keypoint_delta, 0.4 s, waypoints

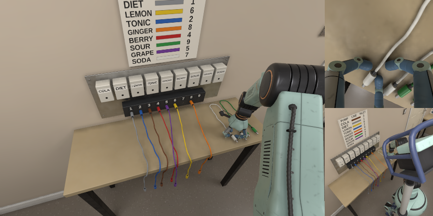R 386 695 504, -1 100 -1, 93 1 37, 29, tips 0 -23 133, 19 11 132, -20 11 132. Base. Camera 1515, 0 69 72, 100 0 0

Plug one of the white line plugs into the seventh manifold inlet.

R500500499510500504490500496t500506500i495497500m505496500 B500500500
